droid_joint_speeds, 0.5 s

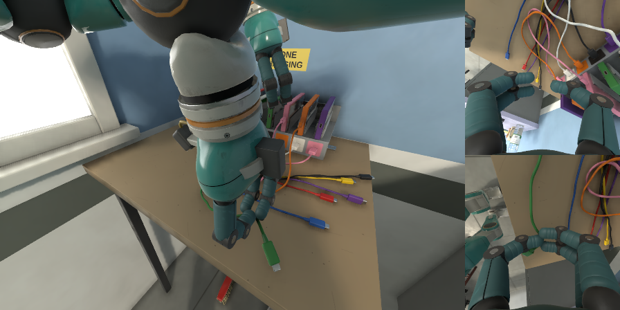R joints 91 10 -82 99 68 -95 112, 333 91 59, 22 -13 -97, 97 -7 23, 0, tips 0 -7 130, 12 3 130, -12 4 130. L joints 70 46 -41 87 85 -92 -104, 523 127 155, 0 -34 -94, 89 44 -15, 22, tips 0 20 129, 12 -19 130, -12 -19 130. Torso joints 478. Base. Head 29 32. Camera 187 43 252, 74 40 -53, 48 -88 0

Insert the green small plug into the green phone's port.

[0.32, -0.32, -0.32, -0.20, -0.31, -0.11, -0.46, 1.00, 0.000, 0.000, 0.000, 0.000, 0.000, 0.000, 0.000, 0.000, 0.000, 0.00, 0.00, 0.00, 0.00, 0.00, 0.00, 0.00, 0.82, 0.000, 0.000, 0.000, 0.000, 0.000, 0.000, 0.000, 0.000, 0.000, 0.000, 0.000, 0.000, 0.000, 0.00, 0.00]
